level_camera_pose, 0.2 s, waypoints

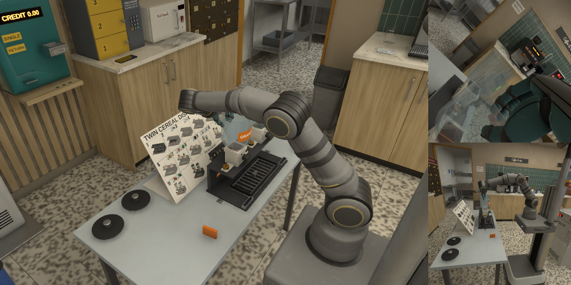R 32 546 908, 25 94 21, 64 -33 69, 18, tips 13 24 104, 18 55 105, 3 54 105. Base. Camera 887, -1 57 82, 100 1 0
R508637477525594521564467569018t500500500i500500500m500500500 B500500500

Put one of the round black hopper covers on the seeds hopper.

R508634477525594521564467569018t500499500i500499500m500501500
